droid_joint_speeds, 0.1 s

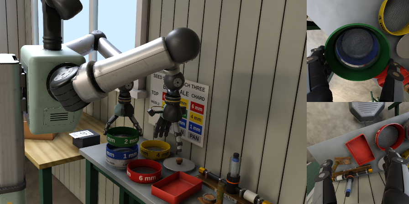R joints 123 35 -118 120 -70 19 82, 456 -164 241, 0 0 -100, 0 100 0, 126, tips 0 -75 145, 23 74 147, 0 74 147, -23 74 147. L joints 109 41 -115 130 -72 3 -33, 400 181 154, 0 0 -100, 87 -49 0, 126, tips 0 82 141, 23 -82 142, 0 -84 141, -23 -80 143. Torso joints 780. Base. Camera -155 -1244 720, 43 87 -26, 90 -43 6

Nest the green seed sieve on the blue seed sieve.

[0.00, 0.00, 0.00, 0.00, 0.00, 0.00, 0.00, 0.00, 0.000, 0.000, 0.000, 0.000, 0.000, 0.000, 0.000, 0.000, 0.000, 0.000, 0.000, 0.000, -0.07, -0.01, -0.03, -0.03, 0.03, -0.08, -0.03, 0.00, 0.000, 0.000, 0.000, 0.000, 0.000, 0.000, 0.000, 0.000, 0.000, 0.000, 0.000, 0.000, -0.001, 0.000, 0.000, 0.00]
